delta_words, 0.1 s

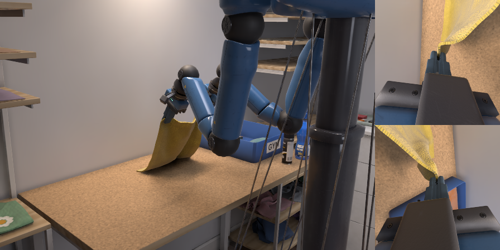R 71 374 1633, -38 84 38, -58 -54 61, 3. L -78 373 1491, -38 84 38, 58 54 -61, 4. Base. Camera 615, 0 26 97, 100 -1 0

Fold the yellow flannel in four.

R right 8 up 26 near 7 tipaway 2 tipleft 2 close 3 L right 5 up 27 near 8 tipaway 2 tipleft 2 open 2 B500500500
